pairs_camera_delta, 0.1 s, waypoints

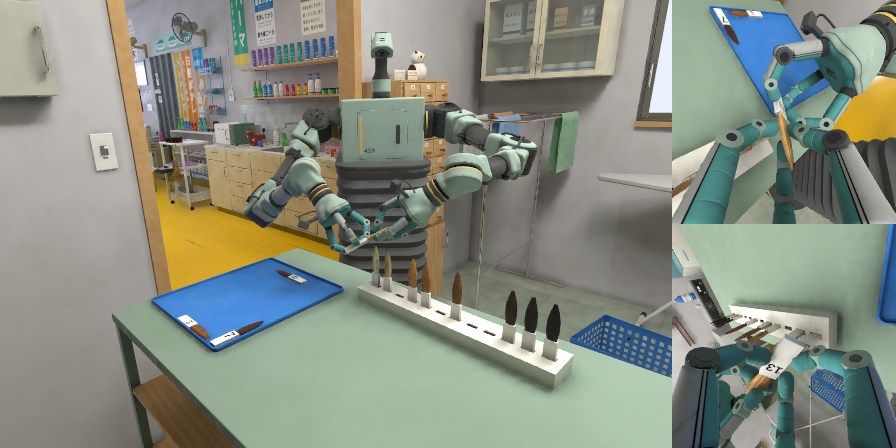R 56 55 1001, 58 77 -27, 14 23 96, 22, tips 0 -24 132, 13 10 131, -13 10 130. L 105 23 991, -73 56 40, -47 -83 32, 14, tips 0 12 147, 14 -8 147, -14 -8 147. Base. Camera 487, -3 -96 -29

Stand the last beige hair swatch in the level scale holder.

R: position x=+0 y=+0 z=+0 rotation rx=+0.2 ry=+0.0 rz=+0.3 grip=-15 thumb thumb_x=+0 thumb_y=+5 thumb_z=-3 index index_x=-3 index_y=-5 index_z=-3 middle middle_x=+2 middle_y=-3 middle_z=-2 | L: position x=-4 y=+2 z=+0 rotation rx=-0.2 ry=-0.2 rz=-0.1 grip=-14 thumb thumb_x=+0 thumb_y=-4 thumb_z=+0 index index_x=-5 index_y=+3 index_z=+0 middle middle_x=+5 middle_y=+2 middle_z=+0 | base forward=+0 left=+0 turn_left=+0.0
